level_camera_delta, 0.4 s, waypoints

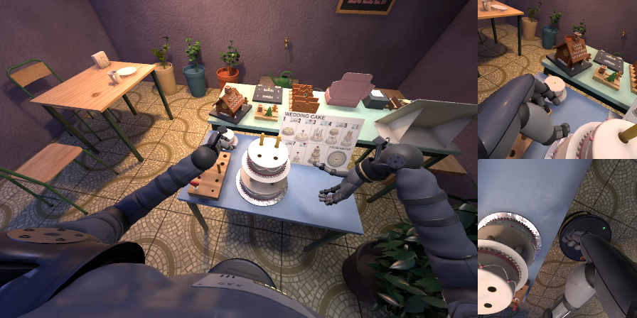R 273 481 288, -80 47 36, 40 88 -27, 96, tips 15 -28 114, 21 121 114, 4 122 116, -13 122 112, -29 118 91. L -37 495 477, 63 65 43, 56 0 -83, 21, tips 14 -22 124, 15 -72 126, 7 -43 74, -10 -40 66, -21 -39 60. Base. Head 13 52. Camera 785, 0 78 62, 100 0 0

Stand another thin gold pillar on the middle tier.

R500500500t500500500i500499500r500500500 L371575498500487500500t500500500i500500500m500500500r500500500l500500499 B500500500
